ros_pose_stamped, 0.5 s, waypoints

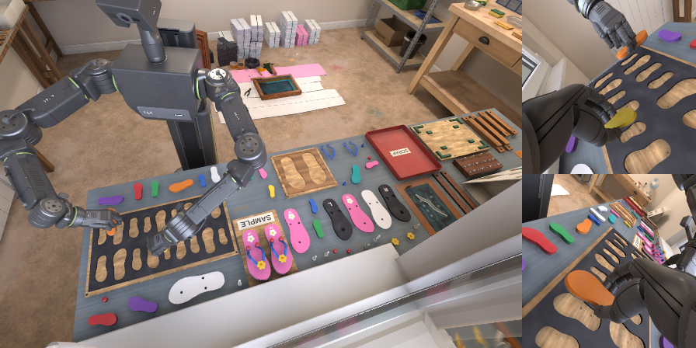R 505 -132 835, -6 -2 -100, -34 94 0, 27, tips 13 18 105, 20 58 105, 5 58 105, -8 35 52, -18 33 47. L 566 68 835, -12 -5 -99, -34 94 0, 15, tips 13 -25 104, 20 -53 106, 5 -52 105, -8 -35 52, -18 -34 47. Base. Camera 853 374 1678, -59 1 -81, -5 100 5
right_pose: {position: {x: 0.5046, y: -0.1323, z: 0.8347}, orientation: {x: 0.174, y: -0.984, z: 0.007, w: 0.030}}
right_gripper: {position: 0.0269}
right_thumb: {thumb_x: 0.0131, thumb_y: 0.0184, thumb_z: 0.1047}
right_index: {index_x: 0.0202, index_y: 0.0581, index_z: 0.1051}
right_middle: {middle_x: 0.0052, middle_y: 0.0577, middle_z: 0.1053}
right_ring: {ring_x: -0.0083, ring_y: 0.0346, ring_z: 0.0519}
right_little: {little_x: -0.0182, little_y: 0.0333, little_z: 0.0467}
left_pose: {position: {x: 0.5661, y: 0.0684, z: 0.8349}, orientation: {x: 0.174, y: -0.983, z: 0.012, w: 0.062}}
left_gripper: {position: 0.0154}
left_thumb: {thumb_x: 0.0126, thumb_y: -0.0247, thumb_z: 0.1043}
left_index: {index_x: 0.0200, index_y: -0.0534, index_z: 0.1056}
left_middle: {middle_x: 0.0049, middle_y: -0.0519, middle_z: 0.1055}
left_ring: {ring_x: -0.0081, ring_y: -0.0345, ring_z: 0.0521}
left_little: {little_x: -0.0178, little_y: -0.0338, little_z: 0.0469}
base: {forward: 0.0000, left: 0.0000, turn_left: 0.000}

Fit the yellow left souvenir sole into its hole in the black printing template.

right_pose: {position: {x: 0.5098, y: -0.1370, z: 0.7716}, orientation: {x: 0.170, y: -0.985, z: 0.003, w: 0.023}}
right_gripper: {position: 0.0125}
right_thumb: {thumb_x: 0.0130, thumb_y: 0.0225, thumb_z: 0.1036}
right_index: {index_x: 0.0199, index_y: 0.0557, index_z: 0.1046}
right_middle: {middle_x: 0.0051, middle_y: 0.0566, middle_z: 0.1046}
right_ring: {ring_x: -0.0084, ring_y: 0.0343, ring_z: 0.0522}
right_little: {little_x: -0.0180, little_y: 0.0333, little_z: 0.0466}
left_pose: {position: {x: 0.5683, y: 0.0611, z: 0.7716}, orientation: {x: 0.178, y: -0.982, z: 0.011, w: 0.060}}
left_gripper: {position: 0.0008}
left_thumb: {thumb_x: 0.0127, thumb_y: -0.0284, thumb_z: 0.1035}
left_index: {index_x: 0.0199, index_y: -0.0520, index_z: 0.1053}
left_middle: {middle_x: 0.0047, middle_y: -0.0500, middle_z: 0.1047}
left_ring: {ring_x: -0.0082, ring_y: -0.0346, ring_z: 0.0521}
left_little: {little_x: -0.0176, little_y: -0.0339, little_z: 0.0469}
base: {forward: 0.0000, left: -0.0001, turn_left: 0.000}
